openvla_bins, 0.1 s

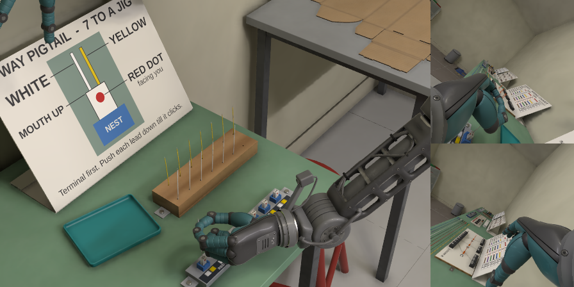R -304 -166 1034, -26 90 35, -61 13 -78, 96, tips 15 -12 123, 21 106 124, 4 106 125, -13 107 122. L -34 137 1115, -93 -17 33, 37 -50 78, 0, tips 18 -40 106, 19 -50 108, 6 -44 65, -10 -42 58. Base. Camera 941, -1 -77 -64

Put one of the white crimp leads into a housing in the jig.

128 128 128 128 128 128 255 128 128 128 128 128 128 128 128 128 128 128 128 128 129 129 128 128 128 0 128 128 128 128 128 128 128 128 128 128 128 128 128 128 128
